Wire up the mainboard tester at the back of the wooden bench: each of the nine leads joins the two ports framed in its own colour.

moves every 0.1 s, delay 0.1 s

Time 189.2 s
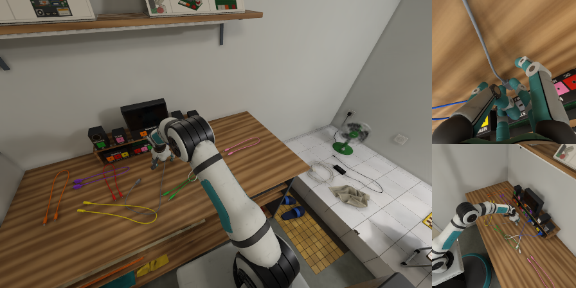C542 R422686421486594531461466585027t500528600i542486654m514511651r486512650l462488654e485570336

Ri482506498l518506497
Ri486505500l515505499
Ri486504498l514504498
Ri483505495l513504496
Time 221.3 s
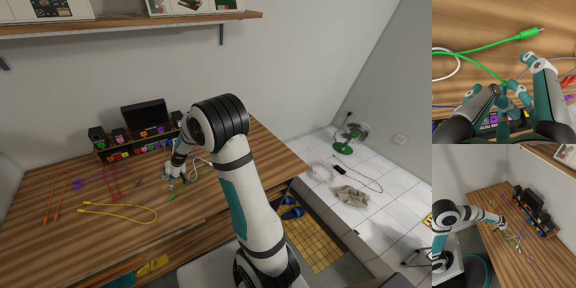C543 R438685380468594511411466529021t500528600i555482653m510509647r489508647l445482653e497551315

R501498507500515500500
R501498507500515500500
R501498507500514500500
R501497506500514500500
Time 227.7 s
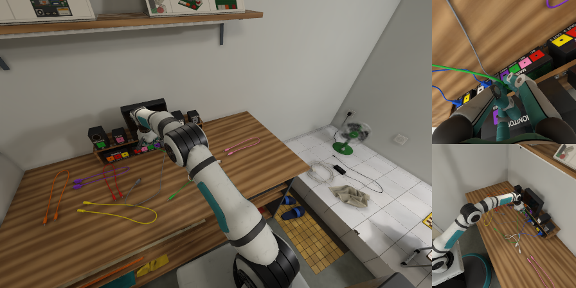C542 R407663432486594531459466585023t500528600i509498647m510511647r489511648l491498647e481577338

hold
hold
hold
hold
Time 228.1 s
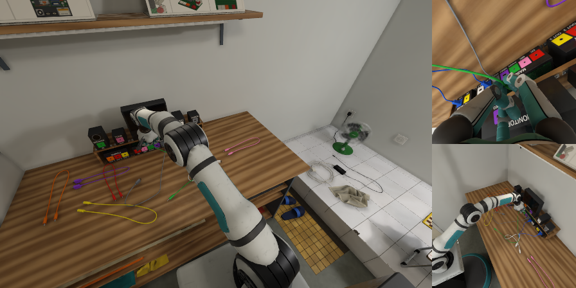C542 R407663432485594531460466585023t500528600i509498647m510511647r489511648l491498647e481576338

hold
hold
R498511499500499500500
R495524499
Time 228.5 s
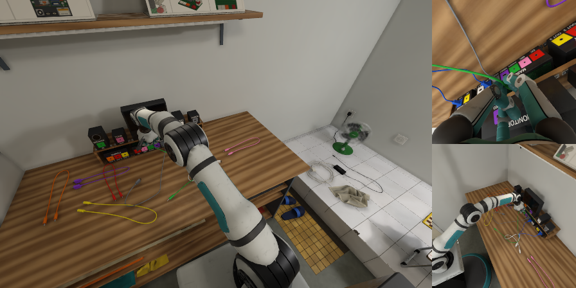C542 R407663432485594531460465585023t500528600i509498647m510511647r489511648l491498647e481576338

R494531500
R494528501
R495526502
R495522504
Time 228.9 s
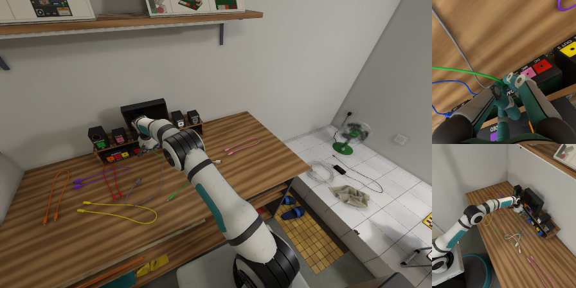C542 R404675432485594531459466585023t500528600i509498647m510511647r489511648l491498647e478584340

R495516506
R496511506
R498505505
R499501504
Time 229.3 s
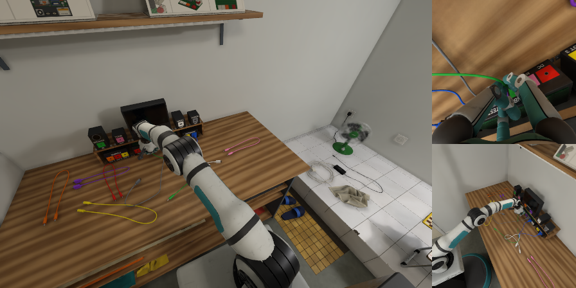C542 R402683435485594531459466585023t500528600i509498647m510511647r489511648l491498647e476592342

R499499504
R500499503
R500499502
R500498501
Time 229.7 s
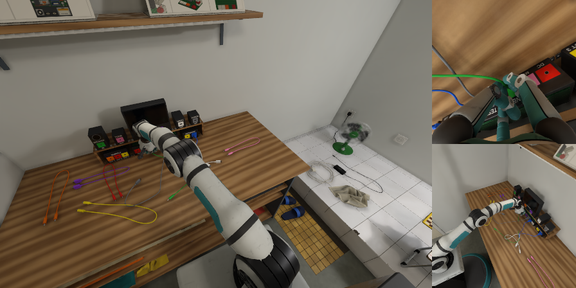C542 R401683436485594531459466585023t500528600i509498647m510511647r489511648l491498647e475596343

R500498501
R500498502
R501500502
hold
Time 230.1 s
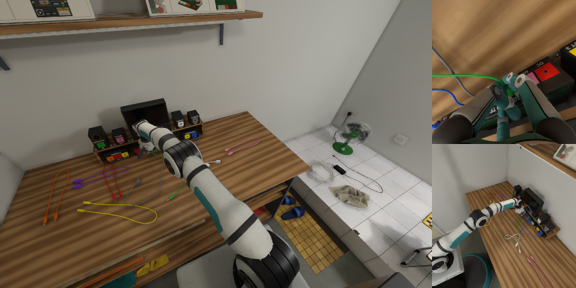C542 R400683437485594531459466585023t500528600i509498647m510511647r489510647l491498647e475598344

R501499501
hold
hold
hold
R501499501
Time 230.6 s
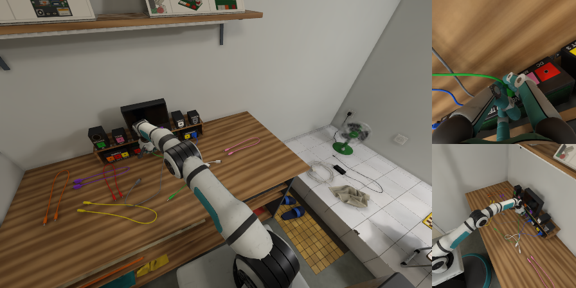C542 R400683438485594531459466585023t500528600i509498647m510511647r489510647l491498647e475599344

R501500501
R501500502
R501500502
R501500502
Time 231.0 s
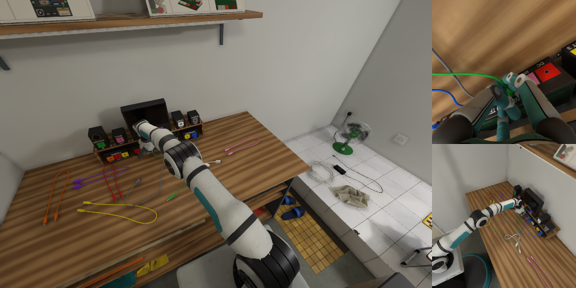C542 R400684438485594531459466585023t500528600i509497647m510511647r489510647l491498647e475599344

R500500502
R500499503
R500499503
R500499503
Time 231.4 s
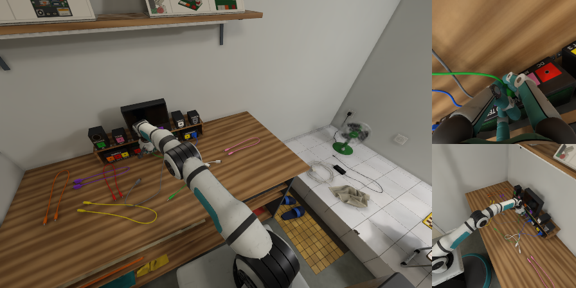C543 R396687432485594531460466585022t500528600i509497647m510510647r488510647l490497647e469604338

hold
hold
R501498502i496502497
Ri493503496
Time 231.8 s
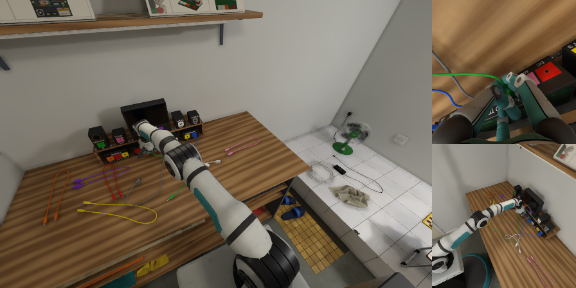C542 R400684439485594531459466585022t500528600i509497647m510510647r488509647l490497647e474602345

R500498503i491504494
R500498504i488506492
R500498504i485508490
R500498505i483510488m491499497r509497496l508510494
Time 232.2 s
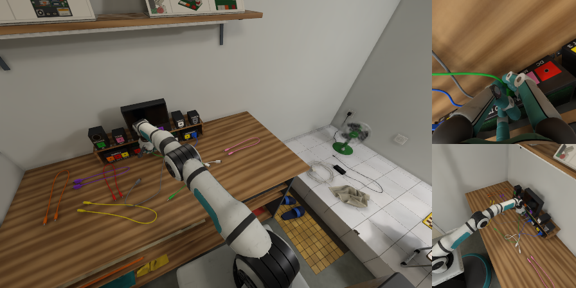C543 R395687433486594531460466585021t500528600i509496647m510509646r488508647l491496647e469607338

R499498505
R499498505
R499498506
R499498506i498504498
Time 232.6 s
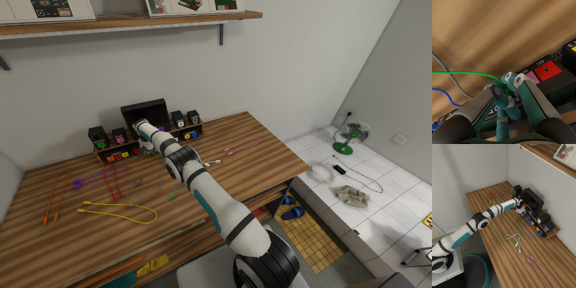C543 R395687434486594530460467585021t500528600i507495646m509508646r488508646l489495648e469610339

Ri497507497
Ri495511496
Ri492515494
Ri490518492
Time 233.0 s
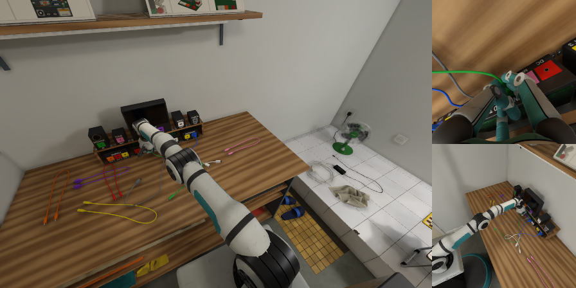C543 R394688434486594530460467585020t500528600i509494647m510507645r488507646l490494648e469612339

Ri488521489
R499497505
R499496506
R499496507
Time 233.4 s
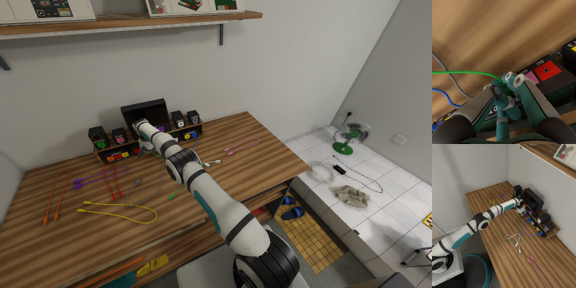C543 R394688434486594530460467585020t500528600i508496647m509508646r488507646l490494648e468612339

R499496508
hold
Ri497502497
Ri495503495
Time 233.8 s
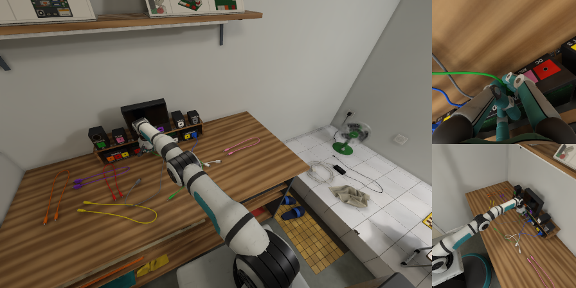C543 R394687435486594530459467585021t500528600i508497647m509509646r488508646l489495648e468616340

Ri493505493
Ri491510492
Ri488514490m492501498
R501497503i486517489
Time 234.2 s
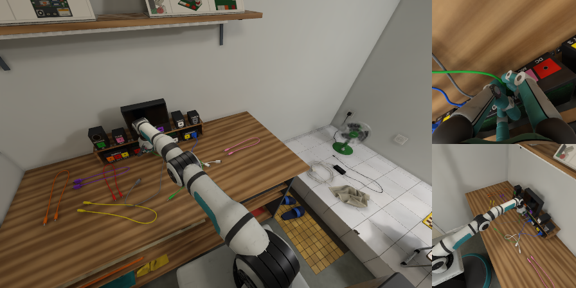C543 R394687435486594530460467585020t500528600i509494646m509507645r488507646l490493648e468616340

R501497502
R502497500
R503497498
R503498497
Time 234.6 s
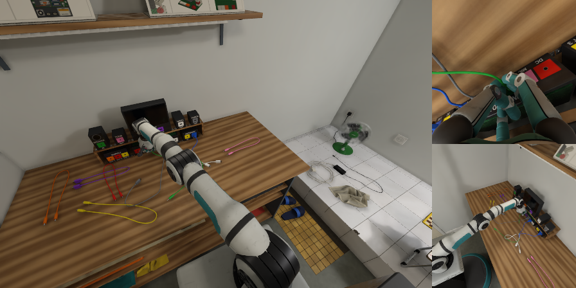C543 R394687435486594530460467585021t500528600i508496646m509509646r488508646l490495648e469612339

R504498497
R504498496i497499499
R504498497i495496499m492495496r510493495l509507494
Ri493494498r509492494l508505495
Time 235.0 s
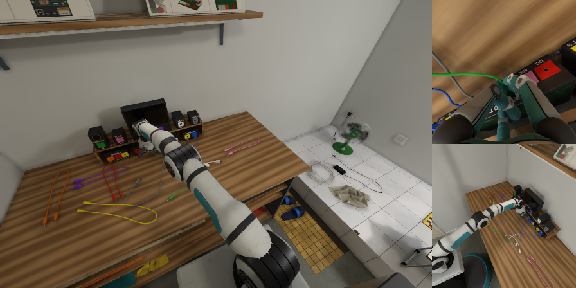C542 R399684439485594531459466585025t500528600i508501646m509513648r488512648l490500647e474602345

Ri490493497
Ri488494495l508506494
Ri503493499m505506500r495506500l493499500
Ri510493501m507510500r493510500l489496501
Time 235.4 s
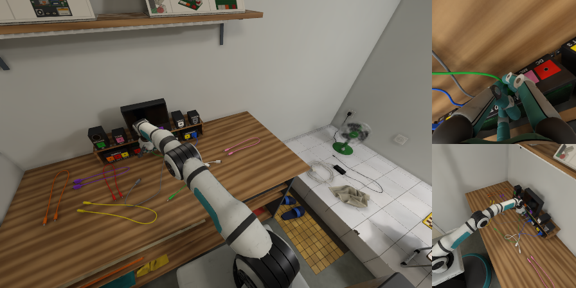C542 R400684439485594531459465585024t500528600i508496647m509512647r489512647l490499647e475602344

Ri511496501m507510500l489496501
Ri512500500r497505500l489496500
Ri509502499m501501500r501501500l495497499
R501498499i504501499m499499500r503499499l499498499
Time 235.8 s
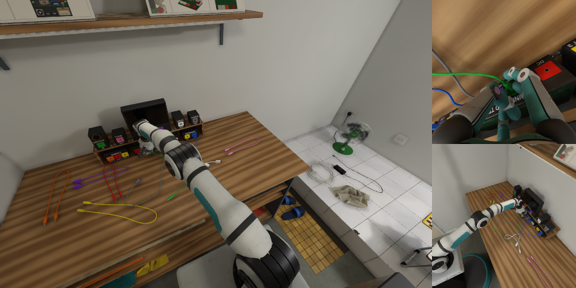C542 R400684439485594531459466585038t500528600i517492647m515520647r483520647l479496647e475601344

Ri501501500m497498501r503499500l501499500
hold
Rm499499500l501499500
R502499499
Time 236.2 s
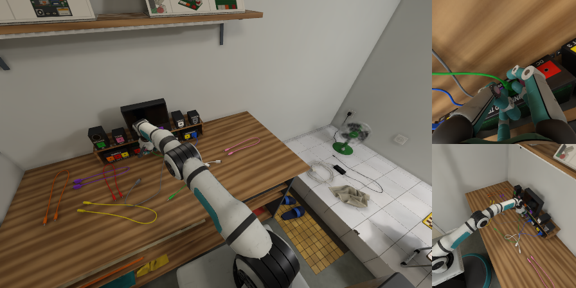C542 R400684439485594531459466585034t500528600i521493646m513519648r486519647l478494647e475601344

Rm501501499
hold
hold
R502494498
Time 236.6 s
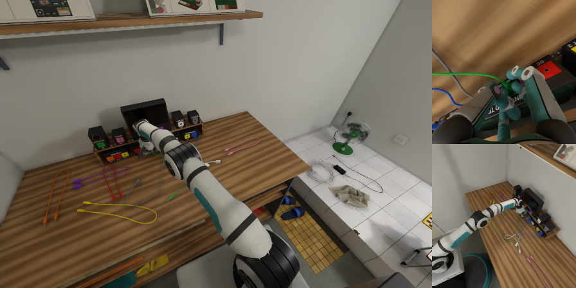C542 R400684439485594531459466585035t500528600i521493646m514519647r486519647l479493647e475601344

R503488495
R504481492
R506477490
R507473487
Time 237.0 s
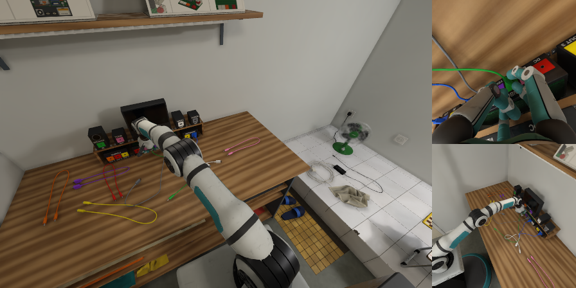C542 R401678437485594531459465585035t500528600i521493646m514520647r486519647l479493647e475595343

R509472485499501500500
R512478486498508500500
R515486489496516501500
R524492491493524502500
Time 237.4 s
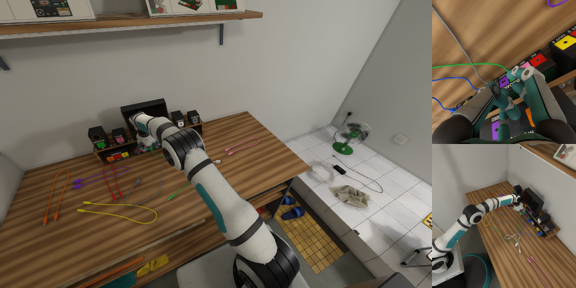C542 R405669431487594531466467588035t500528600i521493646m514520647r486519647l479493647e478582339

R533493491492529502500
R540494491493532501500
R541495492493532500500
R542498492494532500500
